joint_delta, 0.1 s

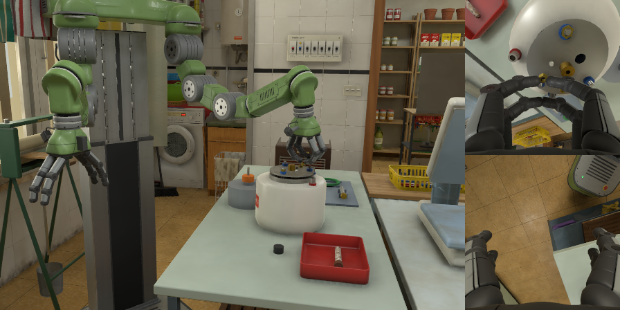R joints 23 0 71 44 64 -153 -71, 511 -379 207, 0 -1 -100, -38 92 -1, 126, tips 19 -86 139, 18 86 140, -18 86 139, -18 -86 139. L joints 6 34 27 54 105 151 111, 626 303 206, -2 19 -98, -100 -8 0, 7, tips 19 12 130, 18 -11 131, -18 -6 130, -18 6 130. Torso joints 764. Base. Camera 1479 -674 503, -76 61 -21, 62 78 1

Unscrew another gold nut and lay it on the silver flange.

Rt500500500i500500500m500500499r500500500 L493459531528564439308493t499496498i501507497m500504498r500496498 B500500500
